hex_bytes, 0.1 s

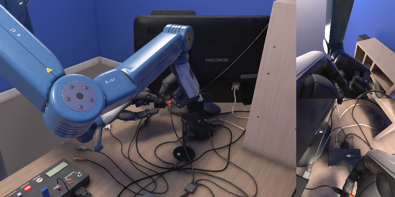R 82 517 902, -50 85 18, 84 52 -12, 0, tips 25 52 154, 27 75 156, 9 64 89, -14 61 79, -31 59 72. L 27 498 850, 92 23 31, -24 97 -3, 8, tips 21 -45 177, 22 -87 178, 9 -62 106, -14 -57 94, -31 -56 85. Camera 659, 0 48 88, 100 0 0

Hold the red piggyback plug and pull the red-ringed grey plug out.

800800800800800800FFF8008008008008008008008008008008008008008008008127F1888800800800F19800800800800800800800800800800800800800800800
